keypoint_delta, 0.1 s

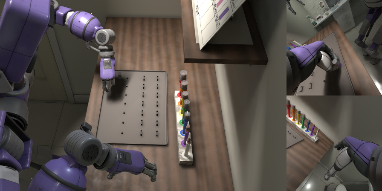R -44 793 376, 0 100 0, 99 0 14, 96, tips 15 -12 123, 21 106 124, 4 106 125, -13 107 122. L -174 1006 904, 0 100 0, -9 0 100, 12, tips 15 -34 124, 24 -63 125, 6 -60 125, -10 -40 60. Base. Camera 1055, -1 77 64, 100 1 0

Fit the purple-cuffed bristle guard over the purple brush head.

R500500500 L529485476500500487499500511t501490496i499505498m500504499r500500498
